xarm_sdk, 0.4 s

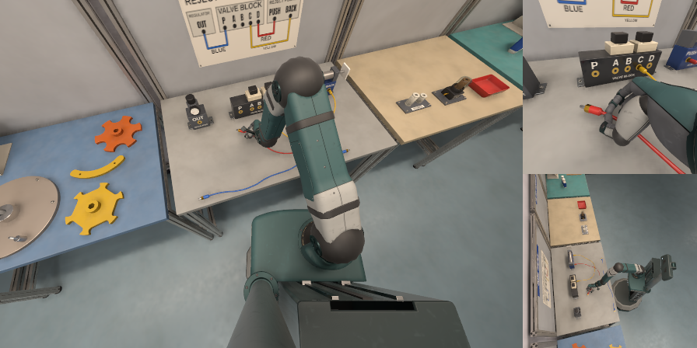R 592 247 888, 18 60 -78, 94 -33 -3, 0, tips 17 35 106, 20 50 108, 7 45 62. Base. Head 0 64. Camera 2 174 1628, 44 0 -90, 0 -100 0
arm.set_servo_cartesian([592.5, 246.7, 888.0, -178.0, -38.6, 69.5])
arm.set_gripper_position(0)
arm.move_thumb(17.3, 34.8, 106.4)
arm.move_index(19.6, 49.8, 108.3)
arm.move_middle(6.6, 44.8, 62.4)
base.move(0.0, 0.0, 0.0)
head.move(0.2, 64.0)

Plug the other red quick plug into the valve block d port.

arm.set_servo_cartesian([613.9, 194.5, 920.8, -165.5, -40.9, 48.1])
arm.move_thumb(18.3, 42.9, 102.3)
arm.move_index(21.4, 38.9, 100.4)
arm.move_middle(6.6, 44.8, 62.9)
base.move(-0.1, 0.0, 0.0)
